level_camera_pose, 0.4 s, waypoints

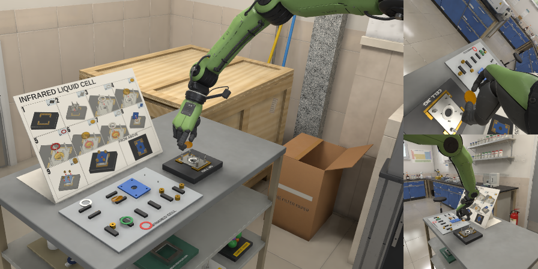R -7 564 1118, -4 98 17, -43 14 -89, 16, tips 17 25 107, 18 67 108, 6 45 63, -10 43 55. Base. Camera 658, 3 42 91, 100 -7 0
R498641530496598517457514411016t500500500i500500500m500500500r500500500 B500500500

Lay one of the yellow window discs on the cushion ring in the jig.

R504652536489599511443503418000t500502499i501495498m500499501r500499500
